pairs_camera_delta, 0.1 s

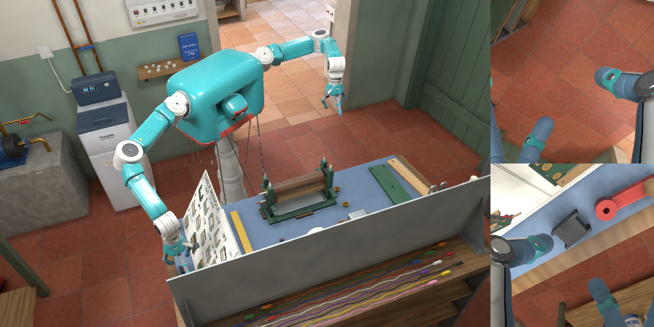R -249 359 1403, 8 72 69, -86 40 -32, 45, tips 0 -29 123, 96 0 108, 0 29 123, -96 0 108. L 422 -279 1781, 9 74 67, -98 20 -9, 52, tips 0 33 123, 92 0 112, 0 -33 123, -95 0 110. Base. Camera 1292, -8 -73 -67

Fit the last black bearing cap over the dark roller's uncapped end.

R: position x=+1 y=-1 z=-1 rotation rx=-0.1 ry=+0.0 rz=+0.0 grip=+1 thumb thumb_x=+0 thumb_y=+0 thumb_z=+1 index index_x=+0 index_y=+0 index_z=+0 middle middle_x=+0 middle_y=+1 middle_z=+1 ring ring_x=+0 ring_y=+0 ring_z=+0 | L: position x=+0 y=+0 z=+0 index index_x=+4 index_y=+0 index_z=-4 middle middle_x=+0 middle_y=-1 middle_z=+0 ring ring_x=-1 ring_y=+0 ring_z=-1 | base forward=+0 left=+0 turn_left=+0.0
